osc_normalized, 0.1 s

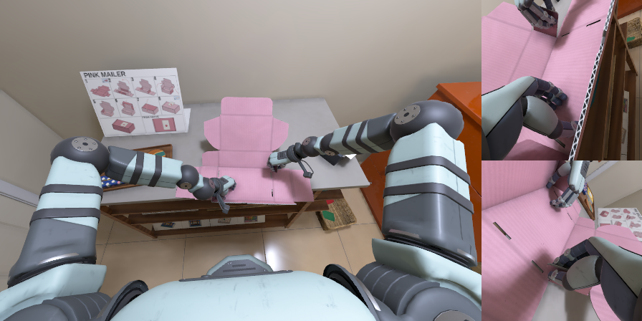R 507 -176 849, 13 0 -99, 17 98 2, 0, tips 13 31 104, 19 40 104, 5 44 105, -10 46 103. L 426 25 816, -4 2 -100, -78 63 4, 40, tips 13 -13 105, 17 -66 105, 3 -66 105, -10 -66 102. Base. Head -4 56. Camera 125 -6 1495, 56 -4 -83, -7 -100 0

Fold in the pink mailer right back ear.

[-0.024, 0.009, -0.018, -0.008, -0.073, -0.007, 1.00, 0.000, 0.000, 0.000, 0.000, 0.000, 0.000, 0.000, 0.000, 0.000, 0.000, 0.000, 0.000, -0.002, 0.001, 0.002, 0.000, 0.000, 0.000, -0.01, 0.000, 0.000, 0.000, 0.000, 0.000, 0.000, 0.000, 0.000, 0.000, 0.000, 0.000, 0.000, 0.000, 0.000, 0.000, 0.000, 0.000]
